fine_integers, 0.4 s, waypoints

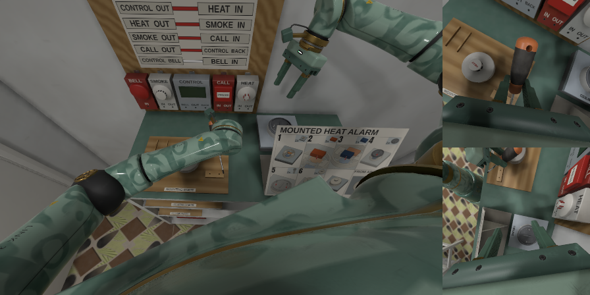R 427 -390 1171, -2 31 -95, 100 1 -1, 62. L 415 -146 1013, 54 -8 -84, -15 -99 0, 27. Base. Camera 90 -28 1512, 50 -21 -84, -38 -92 0
42707,-39006,117078,-20420,-20520,-3070,6224,41504,-14565,101268,29690,-2227,8736,2663,0,0,0

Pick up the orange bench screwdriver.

44970,-35381,118096,-17356,-21881,-3485,6224,43173,-21124,103896,24874,-8976,10768,0,-4,-13,-6
